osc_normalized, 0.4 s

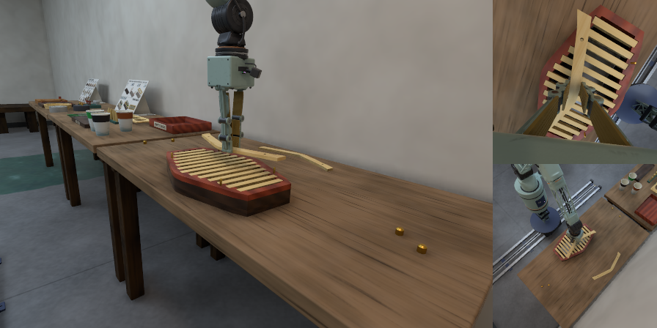R 789 -97 122, 2 0 -100, -96 -27 -2, 27. Camera 273 -741 307, 64 71 -29, 75 -66 4

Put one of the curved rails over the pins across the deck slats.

[-0.577, -0.048, -0.010, -0.005, 0.000, -0.027, 1.00]
